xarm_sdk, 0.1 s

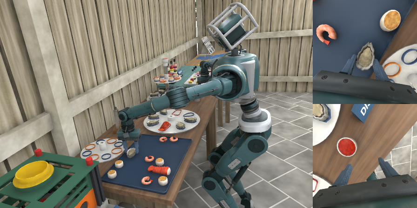R 276 -378 869, 1 2 -100, -70 -71 -2, 78. L 505 460 808, 1 -1 -100, 99 16 0, 49. Base. Camera -68 1366 1446, 38 -86 -35, -92 -37 -10
right.set_servo_cartesian([275.6, -377.5, 869.0, -179.0, 0.3, -44.4])
right.set_gripper_position(603)
left.set_servo_cartesian([504.7, 459.9, 808.0, 179.7, 0.4, 99.1])
left.set_gripper_position(376)
base.move(0.0, 0.0, 0.0)

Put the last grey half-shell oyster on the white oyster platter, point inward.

right.set_servo_cartesian([275.4, -377.3, 869.3, -179.0, 0.3, -44.4])
left.set_servo_cartesian([502.8, 453.7, 818.0, 179.7, 0.4, 98.8])
left.set_gripper_position(345)
base.move(-0.1, 0.0, 0.0)
